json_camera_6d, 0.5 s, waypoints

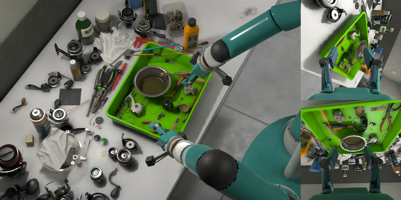R 139 -85 1733, -34 28 90, -48 77 -42, 60. L 21 114 1675, -44 -23 87, -36 -84 -41, 60. Camera 1658, -3 -50 -87
{"right": {"position": [0.139, -0.085, 1.733], "rotation": [0.805, 0.580, 0.128, -0.485, 0.766, -0.422], "gripper": 0.060}, "left": {"position": [0.021, 0.114, 1.675], "rotation": [-0.821, 0.493, -0.287, -0.360, -0.839, -0.409], "gripper": 0.060}}

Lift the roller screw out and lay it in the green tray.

{"done": true}
